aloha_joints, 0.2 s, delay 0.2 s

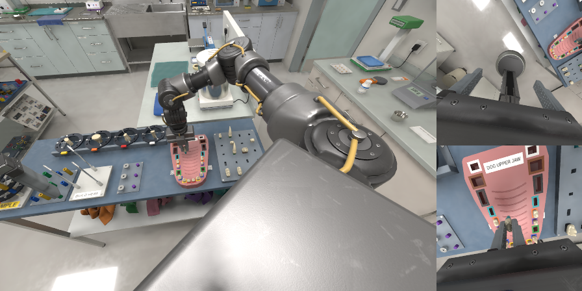R joints 88 35 -112 93 -68 -2 6, 530 -283 113, -1 0 -100, -62 -79 1, 13. L joints 138 20 -100 125 -67 40 -160, 370 112 463, 0 0 -100, 0 -100 0, 110. Torso joints 909. Base. Head -47 52. Camera 102 -55 714, 43 -45 -78, -73 -69 0
[2.412, 0.342, -1.748, 2.186, -1.166, 0.705, -2.791, 1.00, 1.540, 0.604, -1.946, 1.619, -1.185, -0.041, 0.106, 0.12, 0.909, 0.000, 0.000, 0.000, -0.813, 0.901]

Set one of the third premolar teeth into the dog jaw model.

[2.413, 0.340, -1.746, 2.187, -1.165, 0.705, -2.786, 1.00, 1.489, 0.468, -1.948, 1.391, -1.152, -0.002, 0.031, 0.00, 0.909, 0.000, 0.000, 0.000, -0.813, 0.901]
